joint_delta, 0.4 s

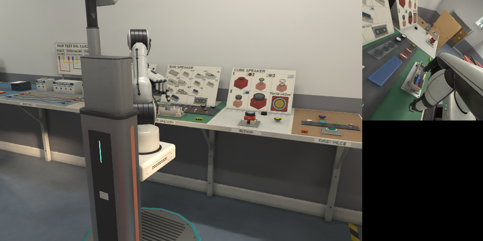R joints -39 17 94 -70 114 90, 509 198 102, -1 -5 -100, 11 -99 5, 84, tips 21 -7 176, 21 134 180, 9 62 105, -14 57 94, -30 56 84. Torso joints 350. Base. Camera -1016 -778 493, 84 45 -29, 47 -88 0

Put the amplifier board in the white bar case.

R501673319287671337475t500522500i500489498m500500500r500499500l500500500 B500500500
